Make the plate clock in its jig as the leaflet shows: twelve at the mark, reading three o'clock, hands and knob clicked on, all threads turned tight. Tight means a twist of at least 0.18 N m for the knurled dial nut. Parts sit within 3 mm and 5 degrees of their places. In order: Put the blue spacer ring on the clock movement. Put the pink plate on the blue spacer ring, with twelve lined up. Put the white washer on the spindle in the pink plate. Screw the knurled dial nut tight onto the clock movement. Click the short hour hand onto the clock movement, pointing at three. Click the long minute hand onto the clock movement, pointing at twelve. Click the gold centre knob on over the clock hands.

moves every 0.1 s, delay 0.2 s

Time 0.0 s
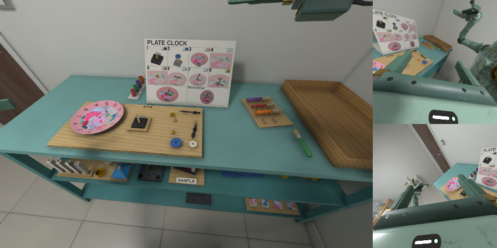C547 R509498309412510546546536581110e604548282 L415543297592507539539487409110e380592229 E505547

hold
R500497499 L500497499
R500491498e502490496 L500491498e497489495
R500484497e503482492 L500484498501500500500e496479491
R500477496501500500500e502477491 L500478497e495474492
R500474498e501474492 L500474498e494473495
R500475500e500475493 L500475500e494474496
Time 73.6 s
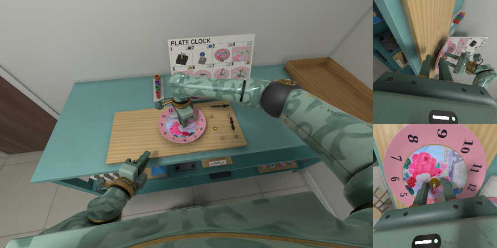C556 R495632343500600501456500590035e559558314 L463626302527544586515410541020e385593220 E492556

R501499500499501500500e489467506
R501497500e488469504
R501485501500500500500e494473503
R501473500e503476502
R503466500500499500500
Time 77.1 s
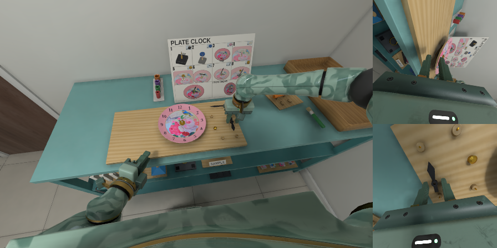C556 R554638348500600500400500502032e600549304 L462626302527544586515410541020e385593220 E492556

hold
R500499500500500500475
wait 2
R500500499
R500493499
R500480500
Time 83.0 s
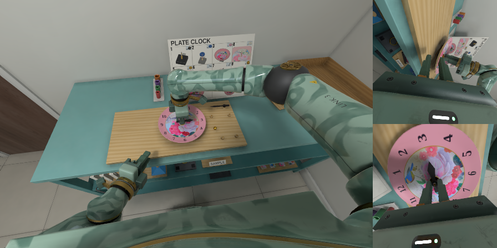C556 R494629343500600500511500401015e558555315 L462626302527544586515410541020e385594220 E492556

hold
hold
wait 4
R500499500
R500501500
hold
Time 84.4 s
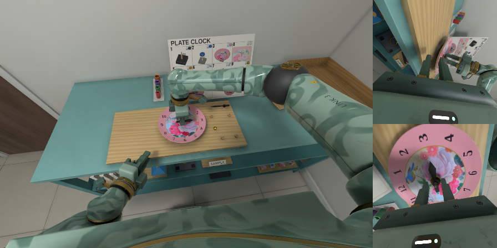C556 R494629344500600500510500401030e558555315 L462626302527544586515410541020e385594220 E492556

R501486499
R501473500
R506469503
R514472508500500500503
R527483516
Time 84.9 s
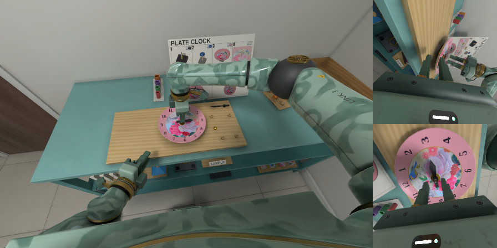C556 R495620344500600500511500401030e561549316 L463626302527544586515410541020e385594220 E492556

R539494522500501500500
R545499524
R545500525e526497497
R544500525500501500500
R545499525
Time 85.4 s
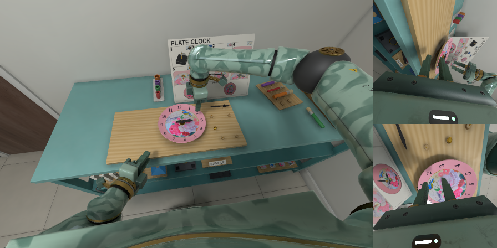C556 R516615355500600500510500400033e574546315 L462626302527544586515410541020e385593220 E492556

R545500525500501499500
R544500525
R543501524500501500500
R539503522
R529510516
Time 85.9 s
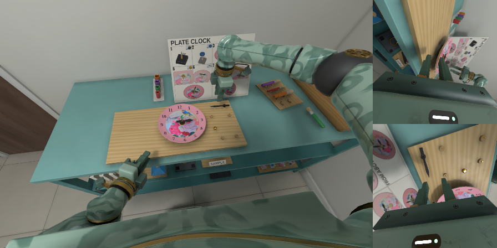C556 R541615369500600500508500400033e584547312 L462626302527544586515410541020e385593220 E492556

R518517510
R508522505
R503524502
R500524500
R500522500
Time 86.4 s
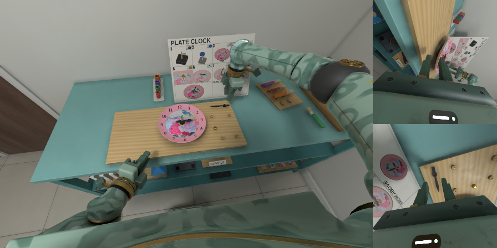C556 R550624374500600500508500400033e583551311 L462626302527544586515410541020e385593220 E492556

R500513499
R499504499
hold
hold
R500499500
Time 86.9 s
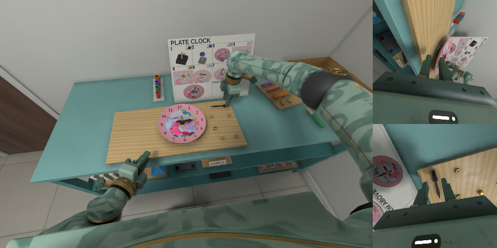C556 R550631374500600500508500400033e580556311 L463626302527544586515410541020e385593220 E492556

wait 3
R499507500500501500500
R498515501500502500500
R499517501
R500513500
R500507499
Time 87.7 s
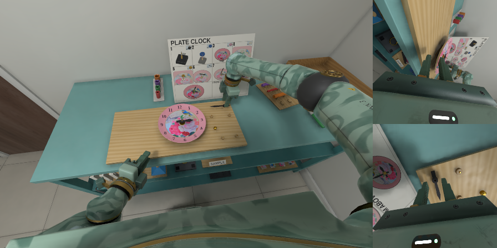C556 R550636374500600500506500400033e577559311 L462626302527544586515410541020e385593220 E492556

hold
R500500500
hold
hold
hold
R500499499500500500474
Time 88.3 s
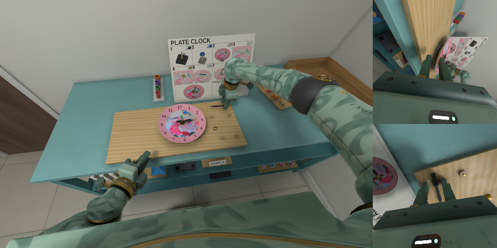C556 R550639374500600500506500400033e576560311 L462626302527544586515410541020e385593220 E492556

hold
hold
hold
R500493500
R500480500e509486502
R500469500
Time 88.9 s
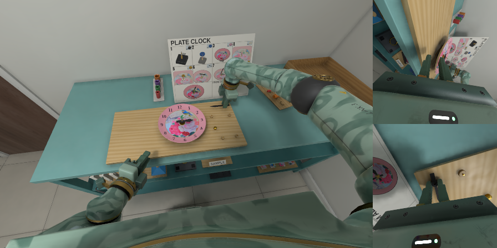C556 R550638374500600500506500400015e577560311 L462626302527544586515410541020e385593220 E492556

R500464499
R495466496500505500500
R486472491500512500500
R477481486499518500500
R469490482499525500500
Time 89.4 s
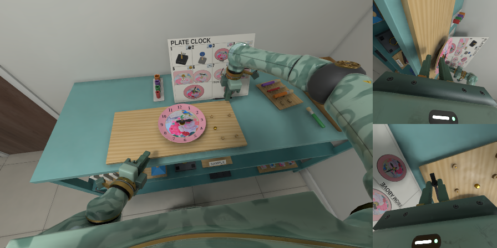C556 R549623374500600501503501400015e583551311 L462626302527544586515410541020e385593220 E492556

R464497479500529500500
R462499478500530500500
R462500478500531500500e485491505
R462499478500531500500
R463499477500531500500
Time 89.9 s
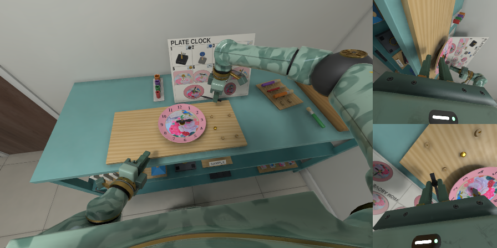C556 R529618363500600500452500412015e579545314 L462626302527544586515410541020e385593220 E492556

R463500477500531500500
R462500478500531500500
R462499479500531500500
R465499479500529500500
R469499482501526500500
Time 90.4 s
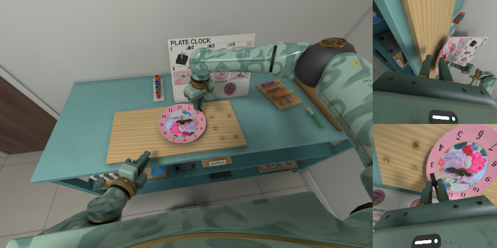C556 R508618351500600500411500454015e566542316 L462626302527544586515410541020e385594220 E492556

R477502487501519500500
R487508491500512500500
R494509496500506501500
R498505499
hold
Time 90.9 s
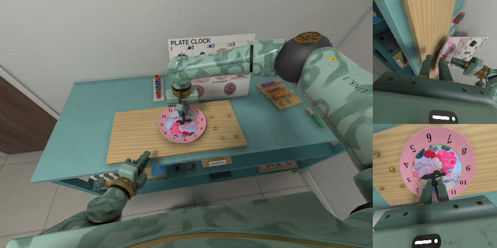C556 R495620344500600500401500489015e558542317 L463626302527544586515410541020e385593220 E492556

hold
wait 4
R499501499
R499503498500501500500
R499506498
R500509499
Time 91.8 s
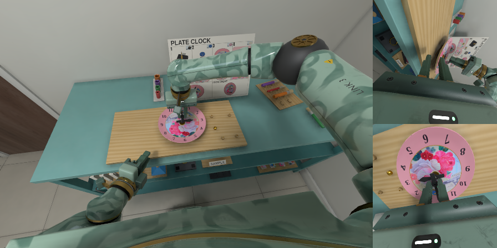C556 R494621344500600500401500490015e557542317 L462626302527544586515410541020e385593220 E492556

R500511500
R500510500
R500506500
hold
hold
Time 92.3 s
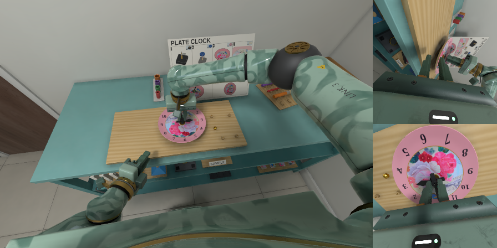C556 R494626344500600500400500491015e556545317 L462626302527544586515410541020e385593220 E492556

R500503500
R500505500
R500508500
R500510500
hold
hold
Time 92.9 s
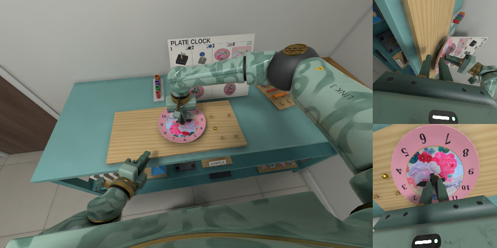C556 R494627344500600500400500490015e556546317 L462626303527544586515410541020e385594220 E492556

hold
hold
R500506500
R500502500
R500499500
R500497500
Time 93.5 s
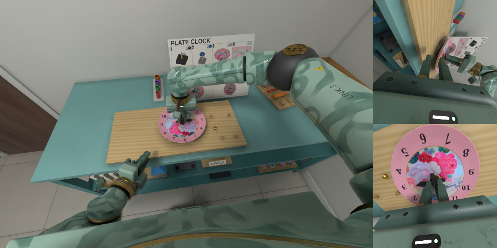C556 R494627344500600500400500490015e556546317 L463626302527544586515410541020e385594220 E492556

R500496500
hold
hold
hold
hold
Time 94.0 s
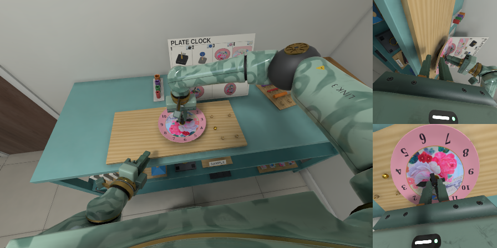C556 R494626344500600500400500490015e557545317 L462626302527544586515410541020e385593219 E492556

hold
hold
R500500499
R500501499
R500501500
R500500500500500500515
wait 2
